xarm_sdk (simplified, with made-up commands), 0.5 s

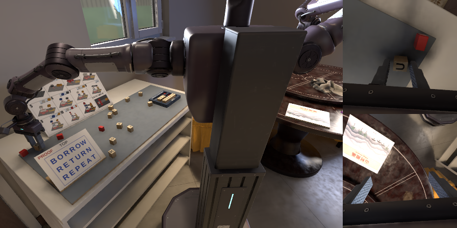R 398 -465 280, 0 0 -100, 0 100 0, 110. L 119 802 37, 0 -1 -100, 27 96 -1, 38. Base. Camera -506 201 582, 84 -2 -53, -3 -100 -1
right.set_servo_cartesian([398.3, -465.2, 279.6, 180.0, -0.1, 180.0])
right.set_gripper_position(850)
left.set_servo_cartesian([118.7, 801.6, 36.9, -179.6, -0.1, 164.5])
left.set_gripper_position(293)
base.move(0.0, 0.0, 0.0)

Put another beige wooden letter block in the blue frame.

right.set_servo_cartesian([398.5, -464.9, 279.7, 179.9, -0.1, 180.0])
left.set_servo_cartesian([119.0, 801.9, 36.9, -179.5, -0.2, 164.5])
left.set_gripper_position(0)
base.move(-0.1, -0.1, 0.0)
